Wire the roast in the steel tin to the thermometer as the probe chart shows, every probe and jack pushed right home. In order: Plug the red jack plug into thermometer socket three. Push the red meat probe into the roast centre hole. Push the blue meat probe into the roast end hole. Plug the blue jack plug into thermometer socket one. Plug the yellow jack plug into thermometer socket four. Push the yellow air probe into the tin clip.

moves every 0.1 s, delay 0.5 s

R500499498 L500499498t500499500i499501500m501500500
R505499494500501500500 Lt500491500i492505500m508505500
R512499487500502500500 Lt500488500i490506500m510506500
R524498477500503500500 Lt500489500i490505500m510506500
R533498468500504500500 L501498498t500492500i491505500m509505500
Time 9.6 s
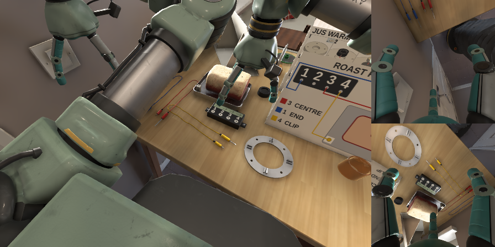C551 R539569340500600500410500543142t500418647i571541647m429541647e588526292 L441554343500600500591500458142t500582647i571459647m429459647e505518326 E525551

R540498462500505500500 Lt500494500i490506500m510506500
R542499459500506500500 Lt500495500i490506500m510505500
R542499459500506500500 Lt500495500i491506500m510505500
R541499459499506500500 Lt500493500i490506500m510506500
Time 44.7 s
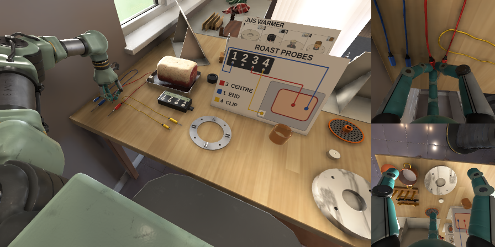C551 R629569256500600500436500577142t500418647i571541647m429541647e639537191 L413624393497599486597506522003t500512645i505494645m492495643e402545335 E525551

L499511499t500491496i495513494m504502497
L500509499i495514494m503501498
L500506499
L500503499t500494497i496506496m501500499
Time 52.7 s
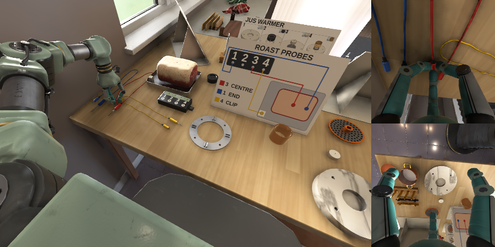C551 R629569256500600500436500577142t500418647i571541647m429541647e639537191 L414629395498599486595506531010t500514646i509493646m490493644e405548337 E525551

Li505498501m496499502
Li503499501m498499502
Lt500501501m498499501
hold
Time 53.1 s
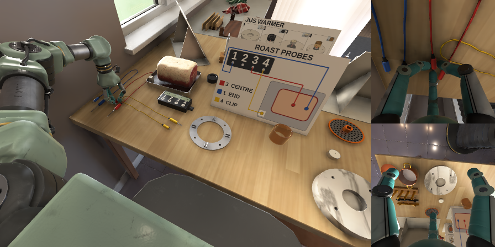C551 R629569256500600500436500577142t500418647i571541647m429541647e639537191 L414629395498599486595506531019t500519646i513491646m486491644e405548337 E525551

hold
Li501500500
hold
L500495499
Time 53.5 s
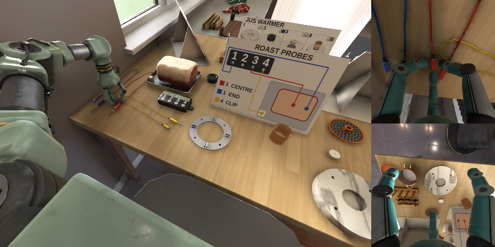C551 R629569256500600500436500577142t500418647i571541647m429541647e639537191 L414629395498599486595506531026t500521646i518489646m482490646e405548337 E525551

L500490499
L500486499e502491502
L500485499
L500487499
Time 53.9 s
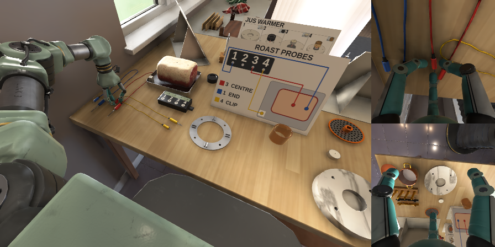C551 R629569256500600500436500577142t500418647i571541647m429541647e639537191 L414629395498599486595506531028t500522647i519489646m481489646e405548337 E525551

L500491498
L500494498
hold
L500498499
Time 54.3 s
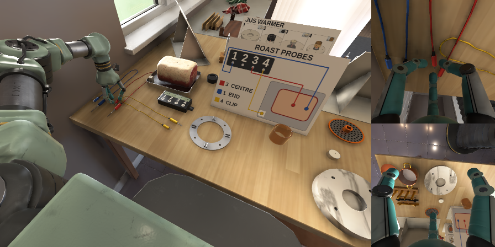C551 R629569256500600500436500577142t500418647i571541647m429541647e639537191 L414626395498599486595506531028t500522647i519489646m481489646e405546336 E525551

hold
hold
L500503500496495501500
L501508501493491502500
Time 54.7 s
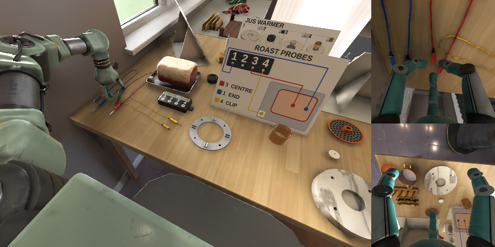C551 R629569256500600500436500577142t500418647i571541647m429541647e639538191 L414624395498599486595506531028t500522647i519489646m481489646e404545336 E525551

L501512501492491502500
L501513499494496501500
L500510498496499501500
L500507498
L500503499
L501501501
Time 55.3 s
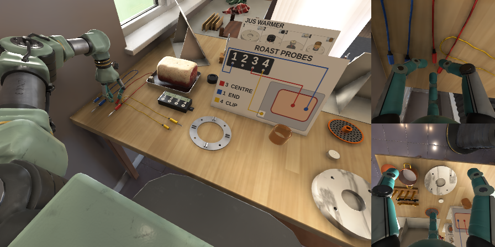C551 R629569256500600500436500577142t500418647i571541647m429541647e639538191 L414626396498598480592510537028t500522647i519489646m481489646e412549340 E525551

L501499502502500500500
L501499502504500500500e493501496
L500499501507500499500e481496492
L500499500509500499500t500495499i497502500m503502500
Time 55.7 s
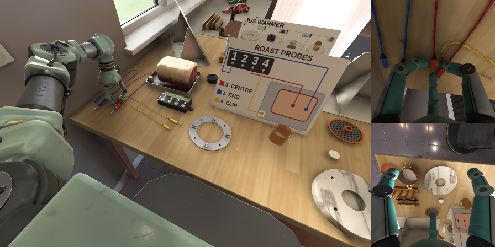C551 R629569255500600500436500577142t500418647i571541647m429541647e639538191 L414630395497597475591513539028t500522647i519489646m481489646e416553342 E525551

L499499499507500499500t500495500i496502500m504502500
L500501498t500495500i496502500
L500503499t500496500i496502500m500500499
Lt500495500i496503500m500499500
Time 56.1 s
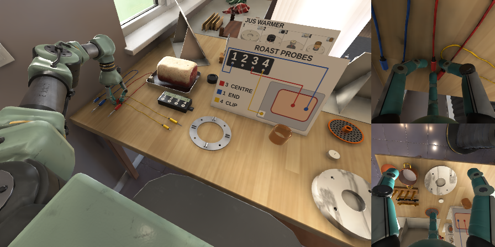C551 R629569256500600500436500577142t500418647i571541647m429541647e639538191 L415630397497598478591511539027t500521647i519489646m481489646e413552341 E525551

L500503500t500499500i496503500
Lt500501500i496503500m499500500
Lt500496498i497502498m503503498
Lt500490495i491506494m511507495
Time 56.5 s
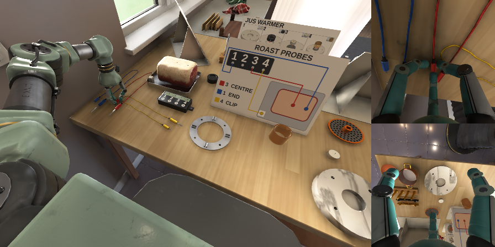C551 R629569256500600500436500577142t500418647i571541647m429541647e639537192 L415630397498599486591508540020t500516647i515491646m482490647e409550339 E525551

Lt500484492i485509489m518511491
Lt500485492i484510489m519511490
L500499499t500486493m515509493
L499496499i485511490
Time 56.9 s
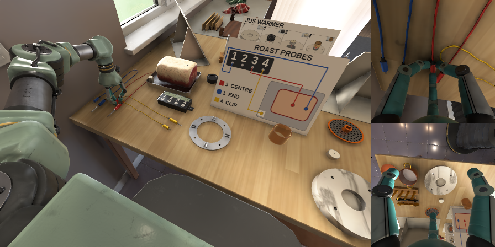C551 R629569256500600500436500577142t500418647i571541647m429541647e639537192 L415630397498599486591508540018t500515647i512493647m481489646e409551339 E525551

L499491499i485512490
L499486499t500488494i488511492m511507494
L500482499t500490496i491510494m508505496
L500483498
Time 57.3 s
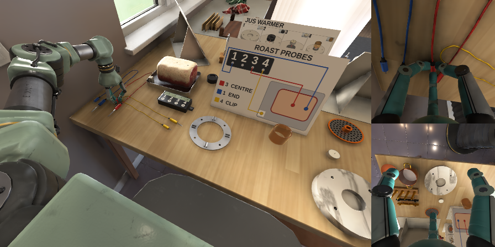C551 R629569256500600500436500577142t500418647i571541647m429541647e639537192 L415630397498599486591508540012t500512646i510493645m485491644e409551339 E525551

L500488498t500490495
hold
hold
hold
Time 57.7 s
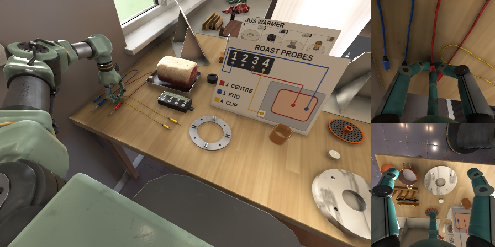C551 R629569256500600500436500577142t500418647i571541647m429541647e639537191 L415627397498599486591508540012t500512646i510493645m485491645e408548338 E525551

hold
L503489498501502498500t500488493i489512491m510507494
L507480497502505495500t500485491i485515488m514509491
L518469494505512489500t500484491i484515488m515509491
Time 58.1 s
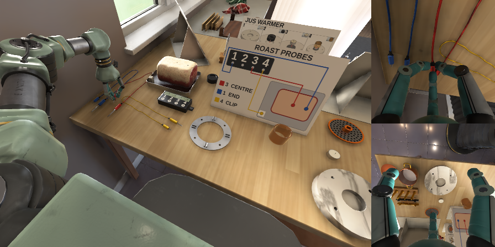C551 R629569256500600500436500577142t500418647i571541647m429541647e639537191 L415624397498599486591507540012t500512646i511493646m485491645e407547338 E525551

L530466491507519482500
L542472489511525477500t500482490i482517486m517511490
L548483487514528475500t500480488i479518483m520512487
L552493486517528474500t500478486i477520480m522514484
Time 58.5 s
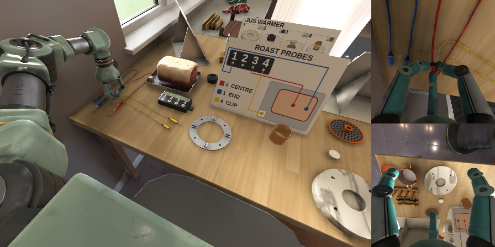C551 R629569256500600500436500577142t500418647i571541647m429541647e639537191 L415622397499599486592506539012t500512646i510493645m485491645e405545336 E525551

L554496486520528474500
L554498487522527475500m522513485
L554499487524526476500
L554500487527525477500e490512490
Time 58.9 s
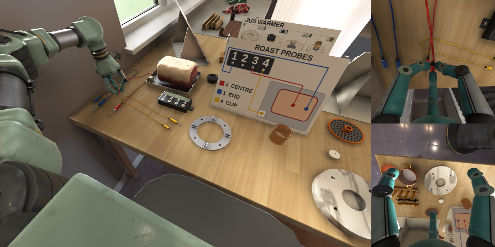C551 R629569256500600500436500577142t500418647i571541647m429541647e639537191 L428612395520598495597481513011t500511646i510493645m486491645e395543330 E525551

L554501486529523478500
L550503487528520480500
L544506489525516483500i478521481
L533507492520511487500
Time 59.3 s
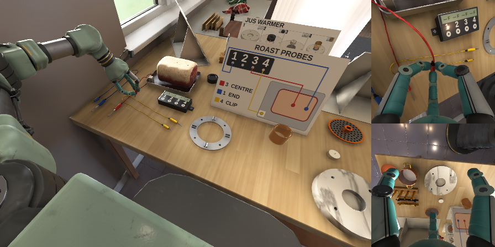C551 R630569256500600500436500577142t500418647i571541647m429541647e639537191 L449610390550587506584454471010t500511645i510493645m486492645e388548323 E525551

L522507494514507491500
L511504497508504495500t500480488i481519483m518511487
Lt500484492i486517488m513508492
Lt500484491
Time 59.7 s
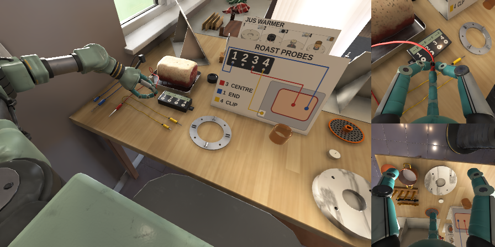C551 R629568256500600500436500577142t500418647i571541647m429541647e639537192 L469610386573566515557452433010t500511645i510493645m486492645e386553321 E525551

hold
hold
L504500500
L508500501
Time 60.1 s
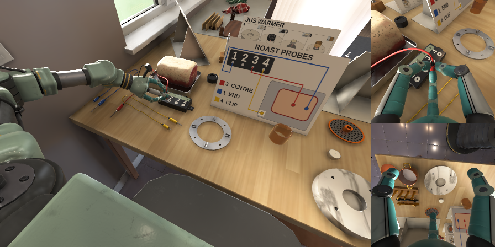C551 R629568256500600500436500577142t500418647i571541647m429541647e639537192 L477612384581555519546459421010t500511646i511494645m487492645e387557321 E525551

L514501502
L518503503
L518505504
L516507503
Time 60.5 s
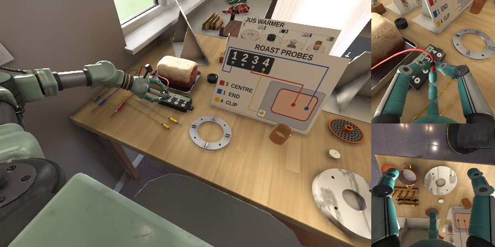C551 R629568256500600500436500577142t500418647i571541647m429541647e639537192 L477612385581555519546459421011t500512646i511494645m487492645e387557322 E525551

L511508502
L507508500t501483490i485517487m512508492
L502507500
L500506499
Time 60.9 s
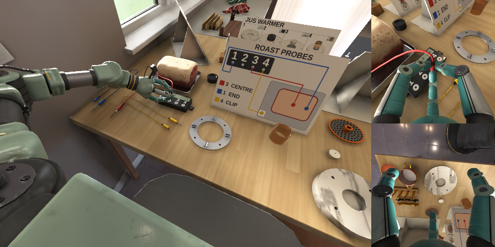C551 R629568256500600500436500577142t500418647i571541647m429541647e639537192 L484614386581555518546459421011t500512646i511494645m487492645e391559325 E525551

L500505499
L500503499
Lt501482490i485518487m511508493
L499500499
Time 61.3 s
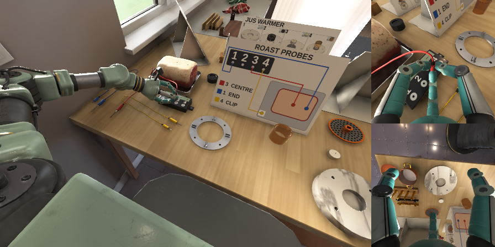C551 R629568256500600500436500577142t500418647i571541647m429541647e639537191 L487617387581555519546459421011t500512646i511494645m486492645e393561327 E525551

hold
hold
hold
hold
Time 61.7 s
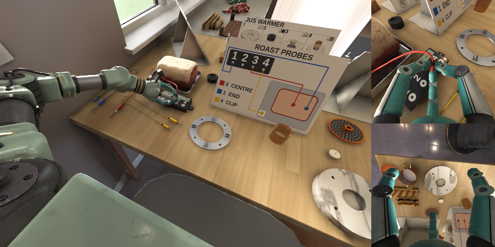C551 R629568256500600500436500577142t500418647i571541647m429541647e639537191 L487619387581555519546459421011t500512646i511494645m486492645e394562327 E525551

L499500499
hold
Lt501481489i484519486m512508493
Lt501479487i481520484m514509491
Lt501477485i479521481m517511489
Lt501476484i478522479m518512487
Lt501477485
L499501499t501478487m517512488
L499503499500500502500t501478486i479522480
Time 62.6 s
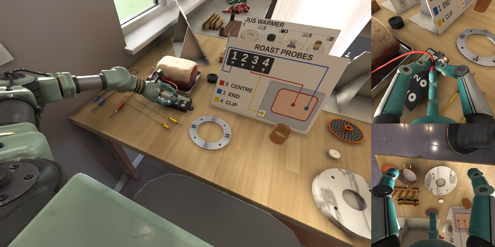C551 R629569256500600500436500577142t500418647i571541647m429541647e639537192 L487619387581555519546459421011t500512646i511494645m487492645e394562327 E525551

L500505500499500503500
L500505499499500504500t501478486m516511488
L500505499499500504500t501477486m515510489
L500505499499500504500t501477486
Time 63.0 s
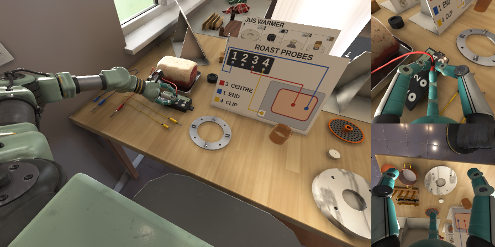C551 R629569256500600500436500577142t500418647i571541647m429541647e639537192 L487619387581555519546459421010t500511646i511494645m487492645e394562327 E525551

Lt502477486i477519481
Lt502477486m513509490
Lt502477486i476519480
Lt502477485
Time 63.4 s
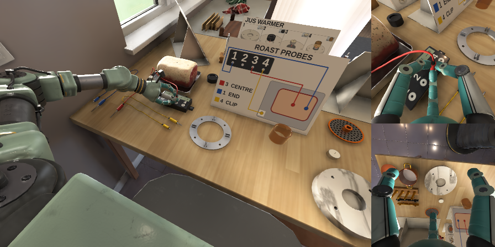C551 R630569256500600500436500577142t500418647i571541647m429541647e639537192 L487620387579559519548461422010t500512646i513496645m489493645e395561329 E525551

Lt502477485
Lt502477486m512509491
Lt502477486
Lt502477486
Lt502477486i476518480m511509491
Lt502477485
L500504499500500501500t502477485
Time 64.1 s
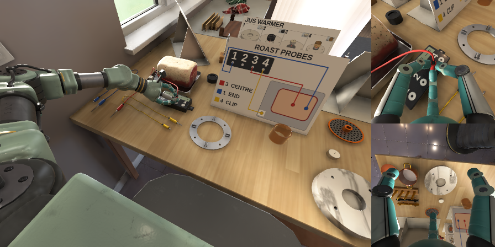C551 R630569256500600500436500577142t500418647i571541647m429541647e639537192 L487620387578560518549461422009t500512646i513496645m489494644e395560329 E525551

L500505499499500503500t503477485
L500505499499500504500t503477486m510509492
L500505499498501505500t503477486
L500505499499501505500t503477486i475518480
L499505499499500505500t503477485
L499505499499500504500t503477486m509509493
Lt503477486
Lt503477486
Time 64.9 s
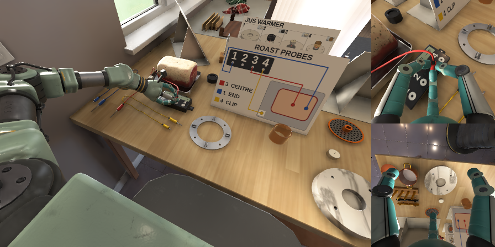C551 R630569256500600500436500577142t500418647i571541647m429541647e639537192 L487620387576563518550462422009t500512646i513496645m489494644e396558330 E525551

Lt503477486
Lt503477486
Lt503477486
Lt503477486
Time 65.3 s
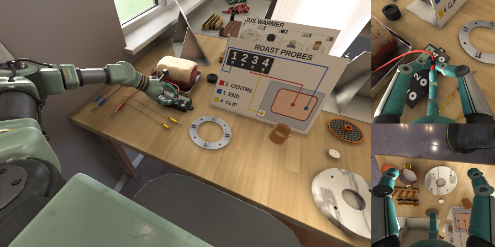C551 R630569256500600500436500577142t500418647i571541647m429541647e639537192 L487620388573566517552464422009t500512646i513496645m489494644e397557331 E525551

Lt503477486
Lt503477486
Lt503477486
L499499499500500500500t503477486
L498499499500500501500t503477486
L498500499500500499500t503477486
L497501498500500495500t503477486
L495502498500500491500t503477486i475519479m509509493
L495502498501500490500t503477486i475519480
L495502498501499492500t503477486
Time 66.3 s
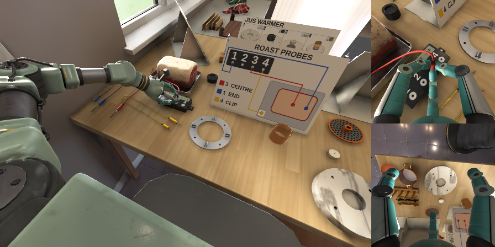C551 R630569256500600500436500577142t500418647i571541647m429541647e639537192 L487620387573567517552464423009t500512645i513496645m489494644e397556331 E525551

Lt503477486
L498502499500500498500t503477486
Lt503477486
Lt503477486
